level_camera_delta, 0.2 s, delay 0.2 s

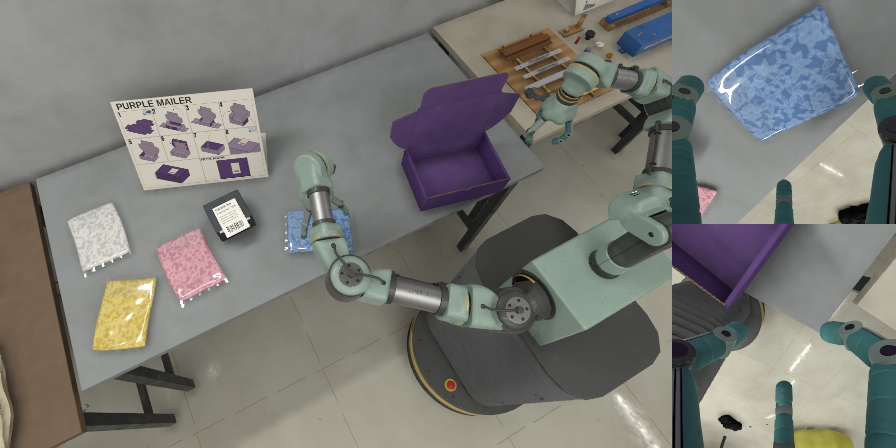R 612 963 763, 0 100 0, 89 0 45, 73, tips 0 -44 147, 38 22 147, -38 22 147. L -54 1048 540, 0 100 0, 100 0 3, 142, tips 0 82 147, 71 -41 147, -71 -41 146. Base. Camera 1978, 0 90 43, 100 0 0

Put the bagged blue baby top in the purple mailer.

R500500500500500500501t500500500i501500500m500500500 L499570500500499494500t500501500i500500500m500500501 B500500500
